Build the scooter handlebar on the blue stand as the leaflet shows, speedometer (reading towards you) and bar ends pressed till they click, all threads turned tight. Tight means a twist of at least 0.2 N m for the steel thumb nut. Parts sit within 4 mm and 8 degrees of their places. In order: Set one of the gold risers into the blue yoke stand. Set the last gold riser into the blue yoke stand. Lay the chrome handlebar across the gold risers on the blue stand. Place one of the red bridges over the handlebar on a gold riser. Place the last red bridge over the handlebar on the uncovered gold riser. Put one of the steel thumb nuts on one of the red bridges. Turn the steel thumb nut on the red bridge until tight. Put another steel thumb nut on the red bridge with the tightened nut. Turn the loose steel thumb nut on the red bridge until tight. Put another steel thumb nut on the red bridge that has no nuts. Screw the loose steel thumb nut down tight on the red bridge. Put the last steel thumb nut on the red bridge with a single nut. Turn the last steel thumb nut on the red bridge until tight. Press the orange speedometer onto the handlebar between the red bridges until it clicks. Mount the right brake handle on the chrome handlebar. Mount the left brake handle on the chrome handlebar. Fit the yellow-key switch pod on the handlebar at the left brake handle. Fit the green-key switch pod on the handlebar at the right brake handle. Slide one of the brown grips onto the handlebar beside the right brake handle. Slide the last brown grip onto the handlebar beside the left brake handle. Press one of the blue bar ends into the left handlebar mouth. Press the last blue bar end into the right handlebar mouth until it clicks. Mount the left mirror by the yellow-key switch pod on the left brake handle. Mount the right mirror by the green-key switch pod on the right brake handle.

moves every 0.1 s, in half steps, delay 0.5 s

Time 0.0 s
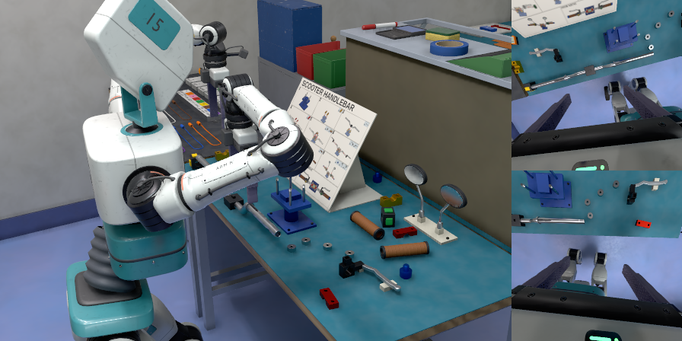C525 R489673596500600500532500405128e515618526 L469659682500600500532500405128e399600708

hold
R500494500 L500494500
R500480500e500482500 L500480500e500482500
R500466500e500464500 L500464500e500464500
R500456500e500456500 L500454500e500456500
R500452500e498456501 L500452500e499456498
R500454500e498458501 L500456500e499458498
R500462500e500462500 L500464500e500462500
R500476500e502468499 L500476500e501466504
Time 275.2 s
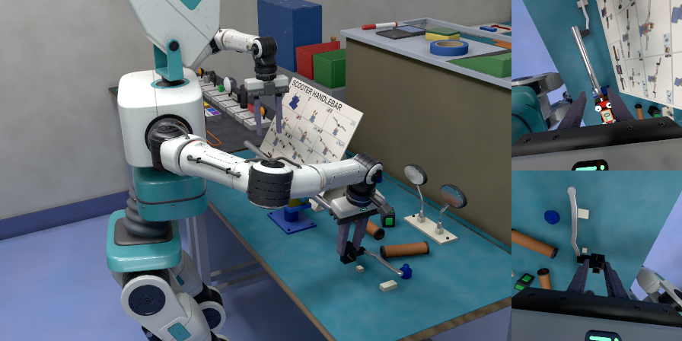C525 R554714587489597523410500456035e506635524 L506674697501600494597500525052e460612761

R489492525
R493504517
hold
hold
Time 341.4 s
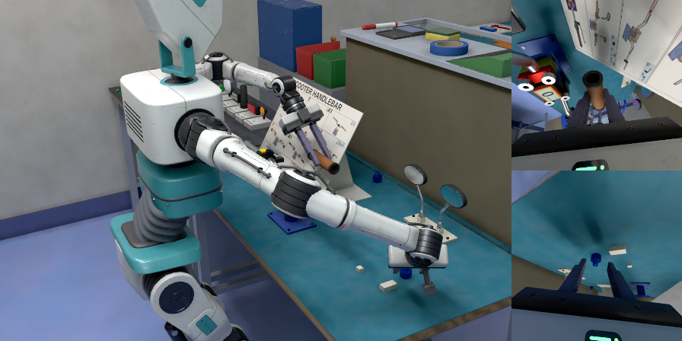C525 R590723574505570571400500507052e519643527 L545690675541576449588481543032e463635757

L441488589498500507500
L441486589
L443486588499500504500
L443484588499500504500
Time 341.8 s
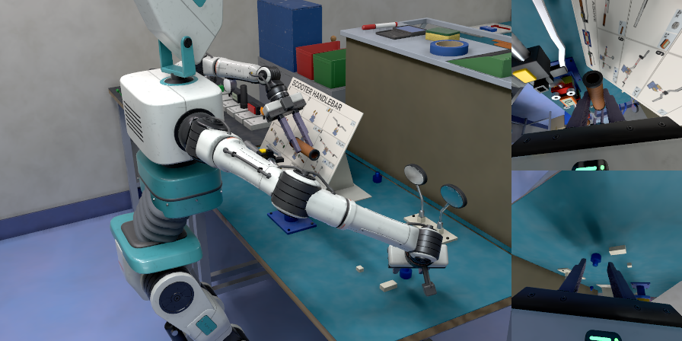C525 R590723574505570571400500507052e519643527 L532687694538576448589484543032e444635767

L441484589497500505500
L440484587497500505500
L440484585499500504500
L437486584500500506500
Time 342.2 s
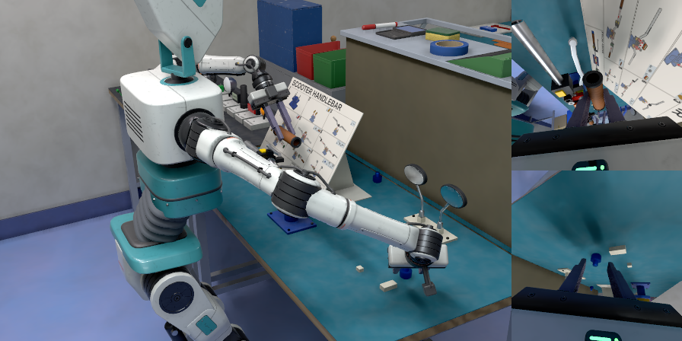C525 R590723574505570571400500507052e519643527 L517683716536577447589488543032e421635772

L434490581498502507500
L428500576498500507500
L426512569498500507500
L426534550497500505500
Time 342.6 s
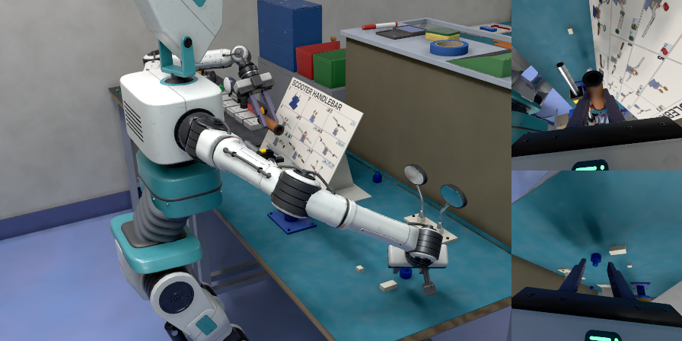C525 R590723574505570571400500507052e519642527 L504679735534577446590491544032e406635772

L432558529497500505500
L448574502500500506500
L468574481499500504500
L489554472
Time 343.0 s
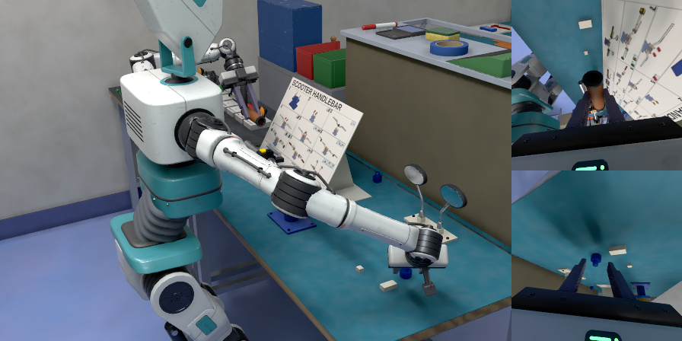C525 R590723574505570571400500507052e519642527 L488679752530578445590496543032e396635770

L504530473
L508512485
hold
hold
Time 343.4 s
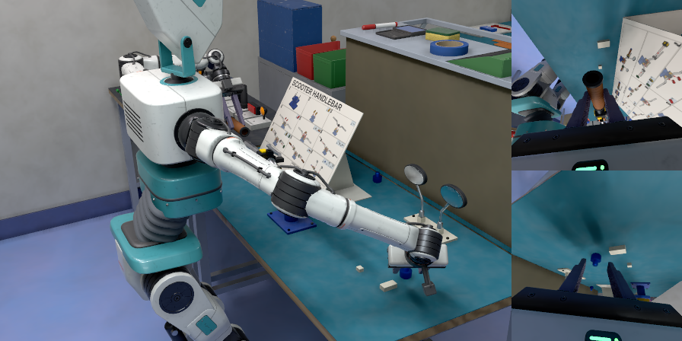C525 R590722574505570571400500507052e519642527 L477692754528578444590499544032e389635767

hold
hold
L502500499
L504500499498502501500
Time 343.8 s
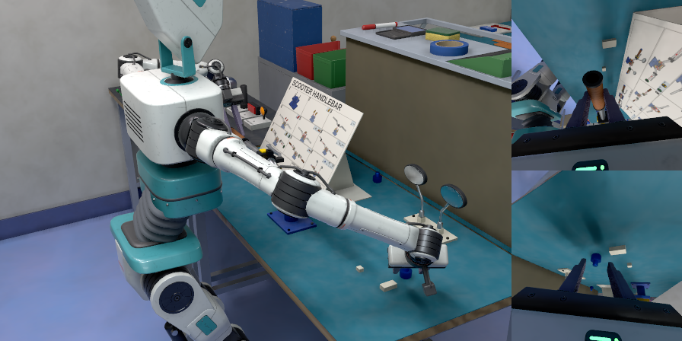C525 R590723574505570571400500507052e519642527 L478698750528578443590500544032e387635767

L508500497
L509502497
L507500496499500498500
L504500492
L503500491
L504500492
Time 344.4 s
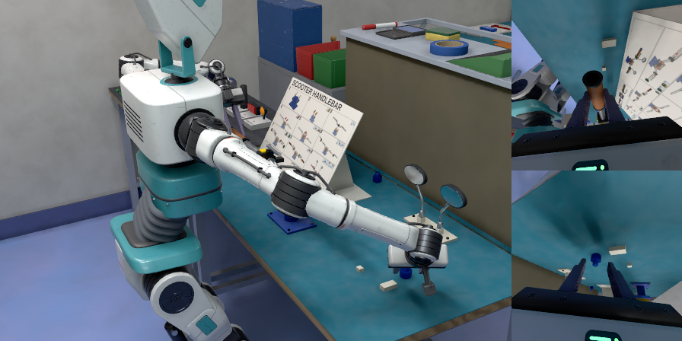C525 R590723574505570571400500507052e519642527 L478698750527577442590501543032e389636767

L504498494
hold
L499500498
hold
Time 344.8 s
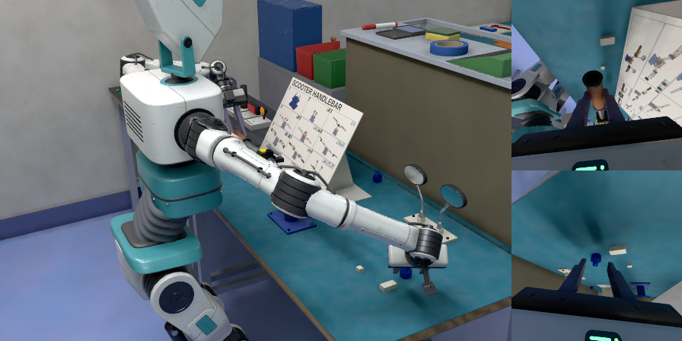C525 R590723574505570571400500507052e519642527 L480698748527577442590500543032e389636767

L500500500
L506500492
L513500475
L520500458
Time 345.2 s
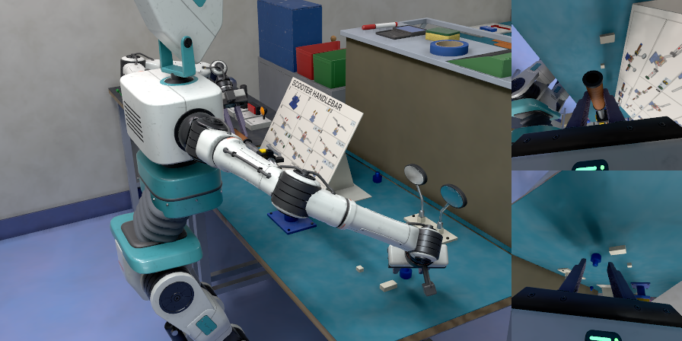C525 R590723574505570571400500507052e519642527 L480698747527577442590500543032e390636768

L526498445
L529498440498500501500
L531500439e527500510
L529500440e528500510
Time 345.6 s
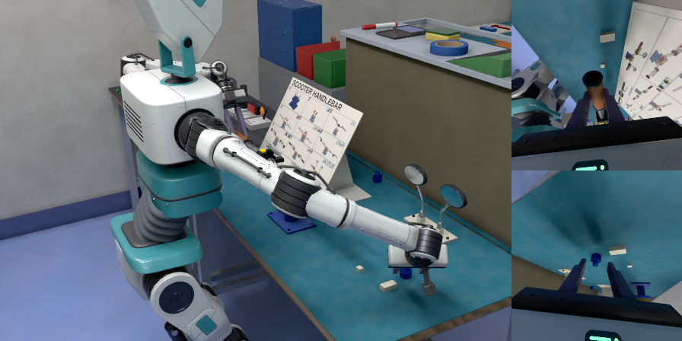C525 R590723574505570571400500507052e519642527 L481698745527577442590500543032e390636768

L525498443e528502508
L521498455e525502506
L515500470
L510500480
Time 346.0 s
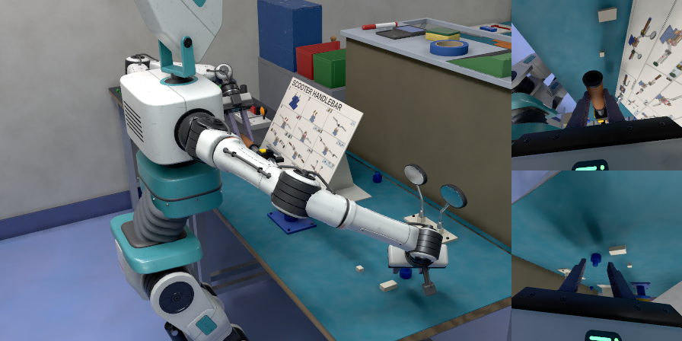C525 R590722574505570571400500507052e519642527 L488698732527577442590501543032e395637769

L507500483
L506500487
hold
hold
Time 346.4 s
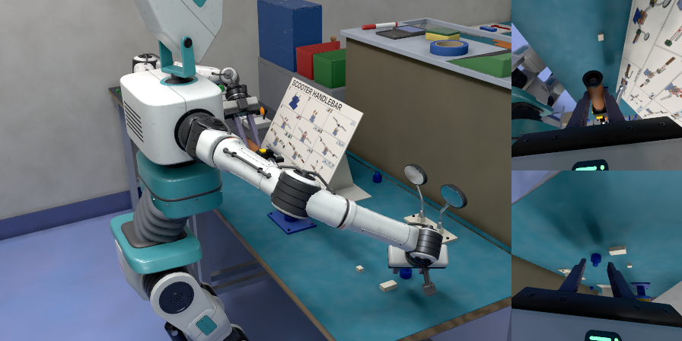C525 R590723574505570571400500507052e519643527 L492698722527577442590501543032e400637771

hold
L500500500
hold
hold
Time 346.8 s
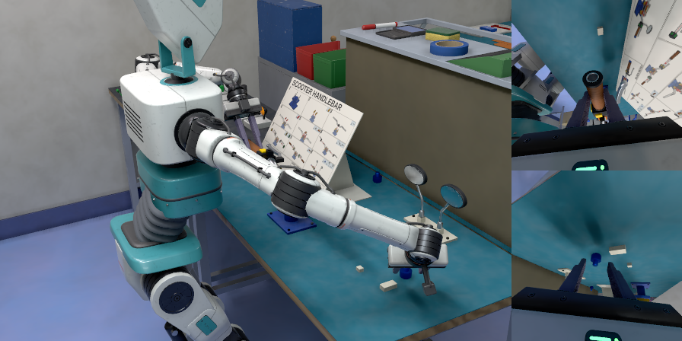C525 R590722574505570571400500507052e519643527 L493698720527577442590501543032e401637771

hold
L501500497500500500517
hold
hold
L500500500
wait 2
R501504504 L499496503
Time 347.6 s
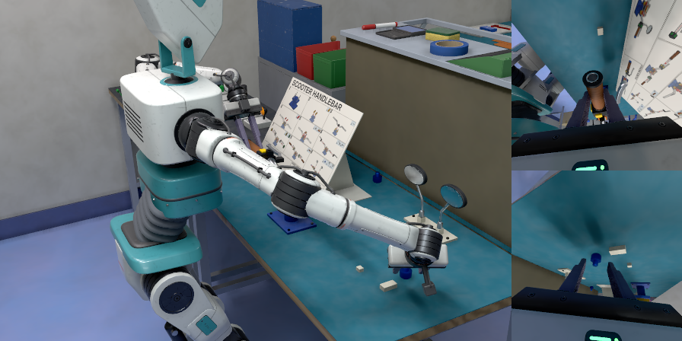C525 R590722574505570571400500507052e519643527 L493698720527577442590501543032e401637771

R501516516 L495482510
R503528528 L489466523502504499500
R505534534 L482454533506510500500
R504532532498502501500 L475450540514518504500
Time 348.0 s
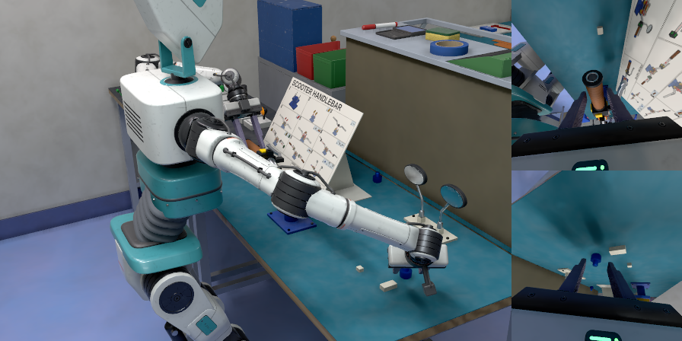C525 R590723574505570571400500507052e519643527 L493698720527577442590501543049e402637771

R504526524 L470456535525532506500
R502518518500500500460 L470464529535542505500
R501508508500500500460 L471468528539546504500
R501502502500500500460 L473470528538546500500
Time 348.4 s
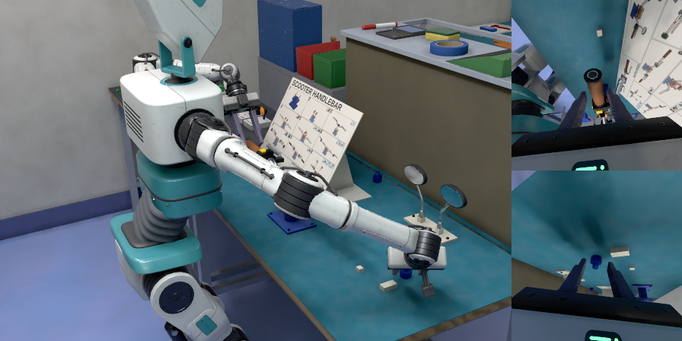C525 R591728580505570571400500507052e521645529 L491691724525578443592499540049e399636770

L476470529537542496500
R500500500500500500460 L479472526532536496500
R500500500500500500490 L485478520522528497500
R500500500500500500490 L491484511514518498500
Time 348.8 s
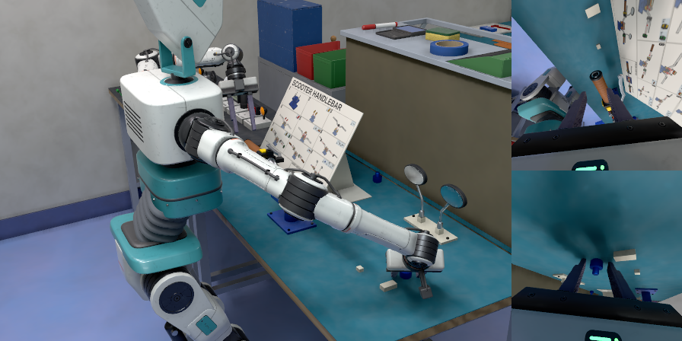C525 R591732584505571571400500508052e523646531 L485683731510589456599497516049e403634771

R500500500500500500490
hold
hold
R500494500498500501500
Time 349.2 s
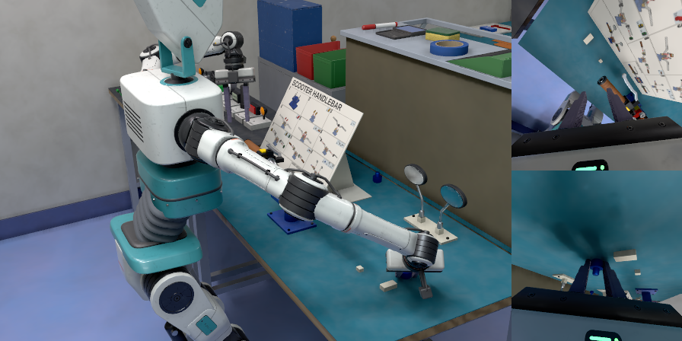C525 R591732584505571571400500508030e523647531 L480676737503598480598494483049e409630772

R500480500494500500500
R501474502484500501500
R499484503465500503500
R497496505449498504500
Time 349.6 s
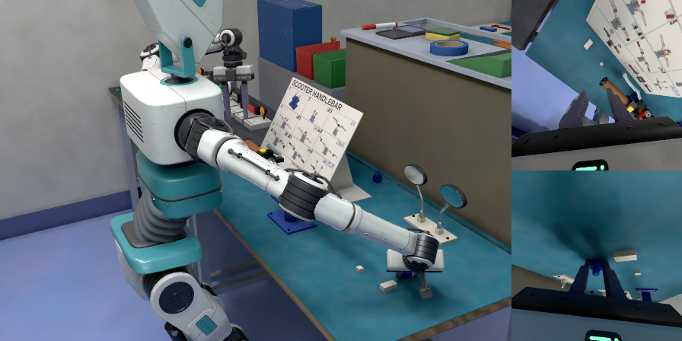C525 R591732584505571571400500508030e523647531 L479676738502598482598494479049e409630772

R501500502442498504500
R501502497441500505500
R501502496439500506500
R502500493438500504500e554476562
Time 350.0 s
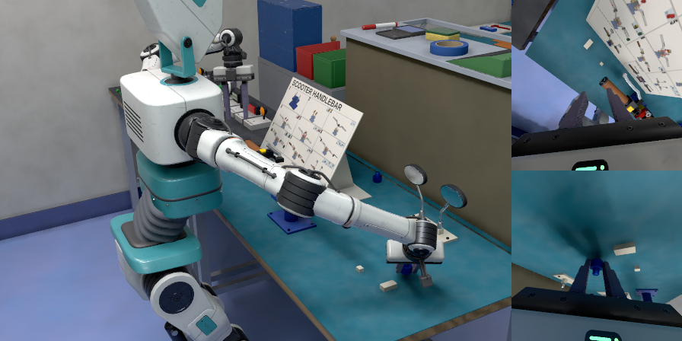C525 R591728584504577563400499508030e522644530 L479676738502598482598494479049e409630772

R502500493438500504500 Le497492499
R501500496438500504500
R501502496438500504500
R501502497440500503500
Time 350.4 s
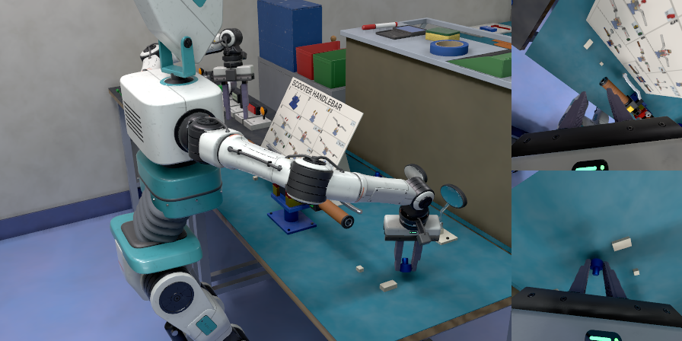C525 R591728584500598519400499507030e529638536 L479676738502598482598494479049e409630772

R499500498441500505500
R500500500444500504500
R501500502456500502500
R499504503469500502500
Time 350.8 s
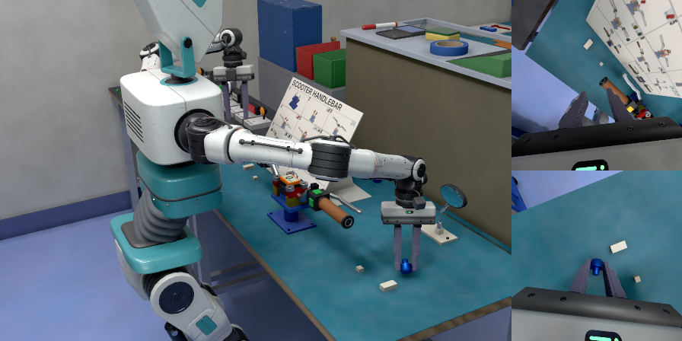C525 R591728583497596472400499507030e541635556 L479676738502598482598494479049e409629772

R498512501482500502500
R498514501492498501510
R500508500498498501509
hold
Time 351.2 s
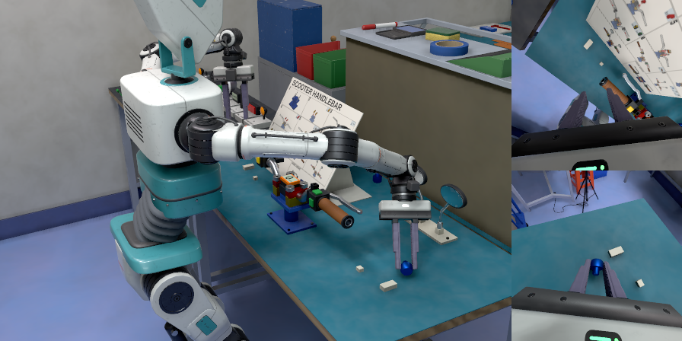C525 R591728583495577436400500508030e547641581 L479676738502598482598494479049e409629772

hold
R500502500506500498500
R501502497515502499500
R501504496527502498500
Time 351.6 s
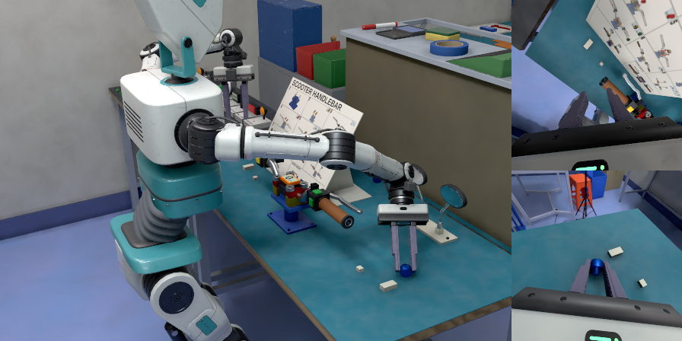C525 R591731583495570429400500507030e547645588 L479676738502598482598494479049e409629772

R499506496539500498500
R499506496549500496500
R499508498556500496500
R499508498556500496500
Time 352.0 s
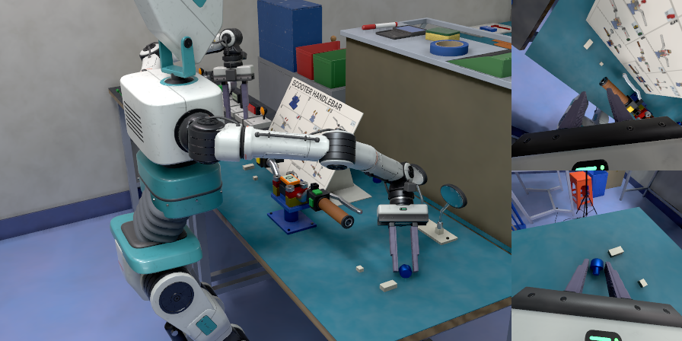C525 R591731583495574433400500508039e547643585 L479676738502598482598494479049e408629772

R500506500554500497500
R500504500547500497500
R499504498533500498500
R500502500520500498461
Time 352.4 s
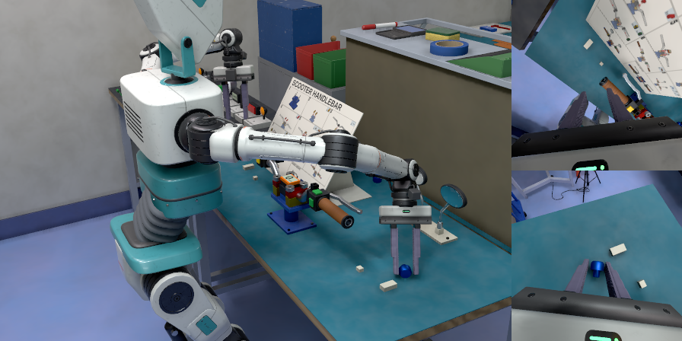C525 R591732582497590458400500508039e545638568 L479676738502598482598494479049e408629772

hold
hold
hold
hold
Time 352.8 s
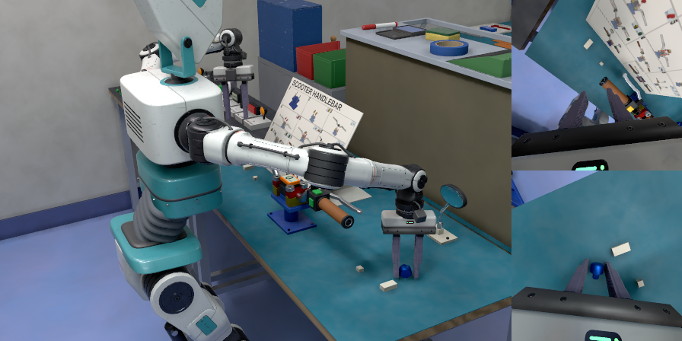C525 R591733582500600496400500507039e535638544 L479676737502598482598494480049e408629772

hold
R499494498
R499474498
R500458500
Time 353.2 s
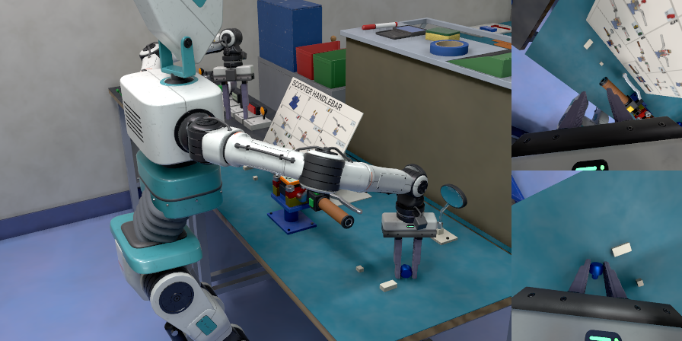C525 R591733582500600500400500507031e534638543 L479676738502598482598494480049e408629772

R501454502501500502500
R500464500
R502480499
hold
R500500500
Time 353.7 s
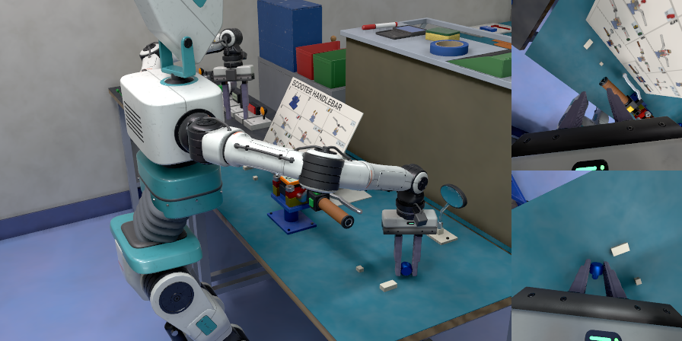C525 R591730582500600500400500507030e533637542 L479676738502598482598494479049e408629772

hold
R496496499
R483488499500494500500
R468474498500486500500
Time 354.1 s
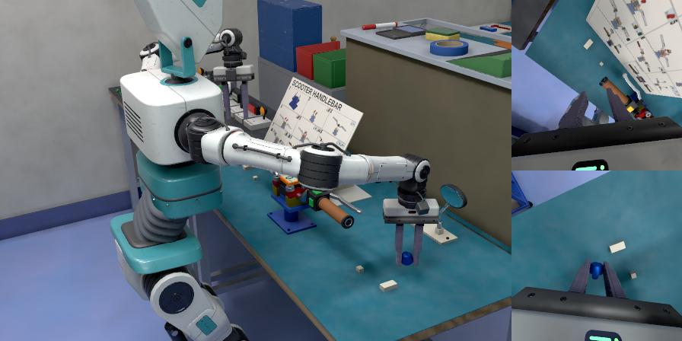C525 R591723582499600500400499507030e532635541 L479676738502598482598494479049e408629772

R453460497502478499500
R441452494500472500500
R434448492500468500500
R430446493501464502500
R430446493501464502500
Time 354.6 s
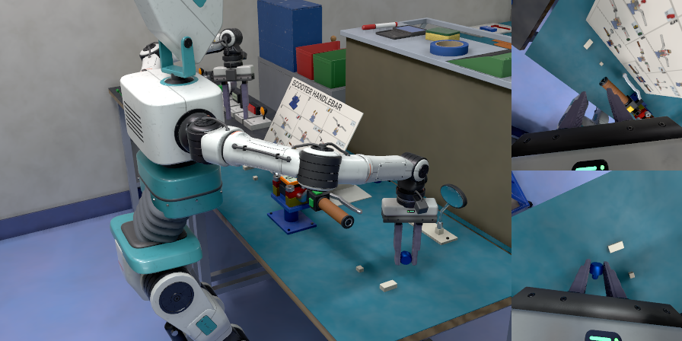C525 R590722582499600500400499505030e531635539 L479676738502598482598494479049e408629772

R434450497499468503500
R439456501499474503500
R450470508501480502500
R467492515
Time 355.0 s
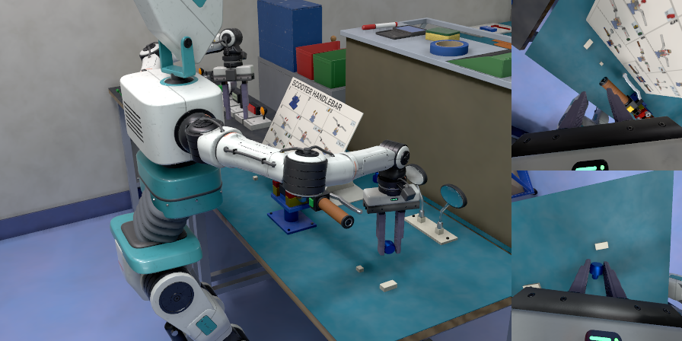C525 R577712581501600500401501485030e523633530 L479676738502598482598494479049e408629772

R482504516501496502500
R493504511 L501500502
R499502503500500500500
R500500500
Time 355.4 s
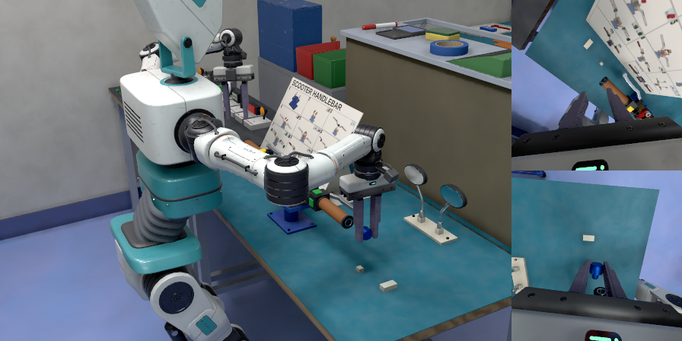C525 R563701580501600500408501462030e514633523 L479676738502598482598494480049e408629772

hold
hold
R501500502
R501498504
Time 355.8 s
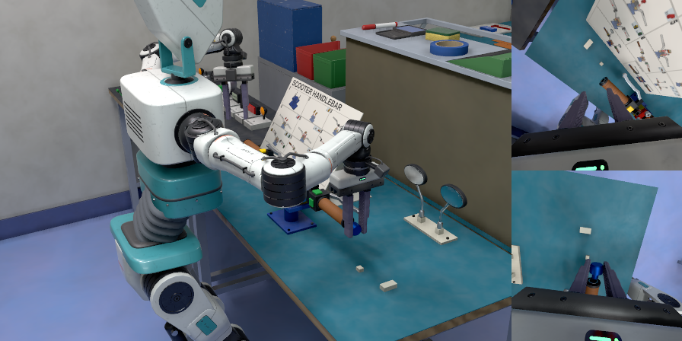C525 R558700583500600501410500457030e513633522 L479676738502598482598494479049e408629772

R500496506
R499496509
R499498509
R497500509
R496500508
hold
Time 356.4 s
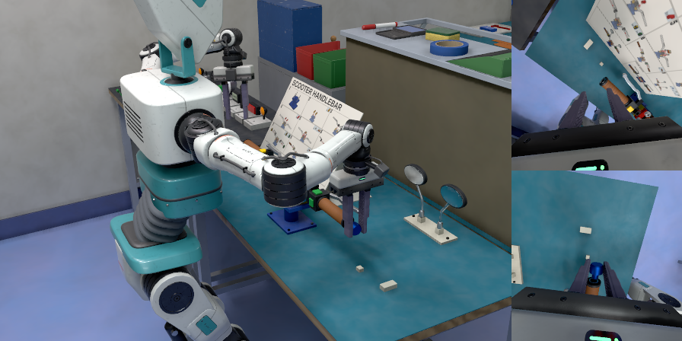C525 R558700583500600501410500457030e514633522 L479676738502598482598494479049e408629772

hold
R496500508
R492500515
R490500520
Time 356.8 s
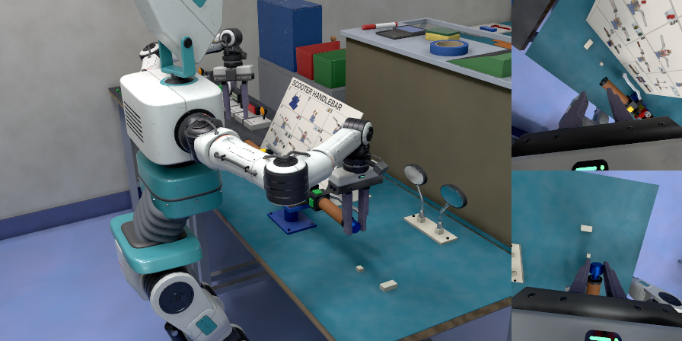C525 R558700585500600500410501457030e515633523 L479676738502598482598494479049e408629772

R489500523
R489500523
R486502528e507492508
R483502533e512492511
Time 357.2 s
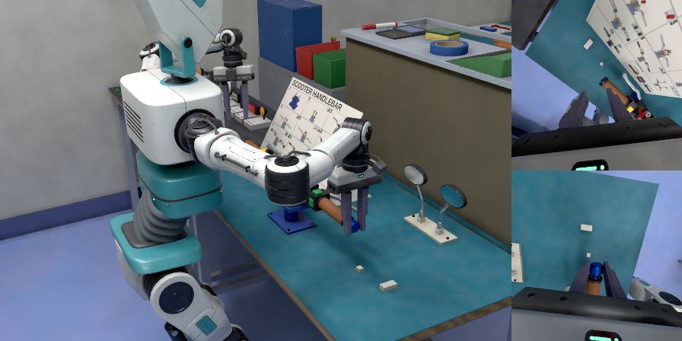C525 R557700586501600500410501457030e515633523 L479675738502598482598494479049e408629772

R482502540506498504500e511494509 L497502505
hold
R483500533
hold
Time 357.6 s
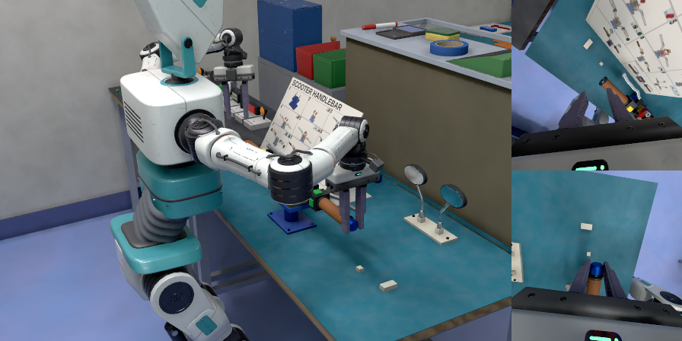C525 R557700587502600498409501458030e517632525 L480675737502598482598494479049e409629772

hold
R489500523
R494502513 L499502503
R497502505
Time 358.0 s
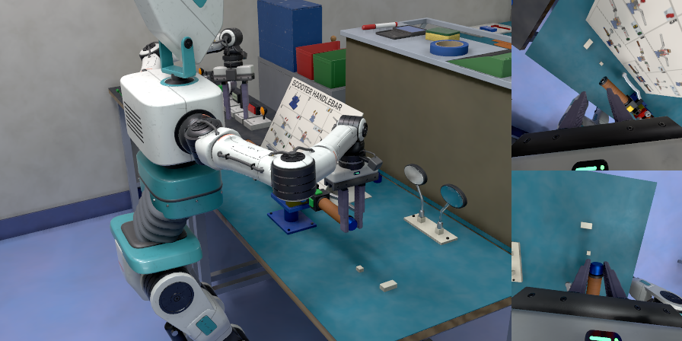C525 R556700588501600497409500458030e518631526 L479675737502598482598494479049e408629772

R499502498
R501502497
hold
hold
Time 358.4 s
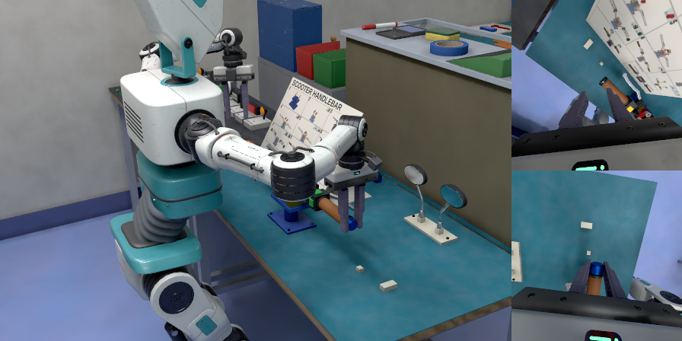C525 R556700588501600498409500458030e518631525 L479675738502598482598494480049e408629772

R501502497500500500517
hold
hold
hold
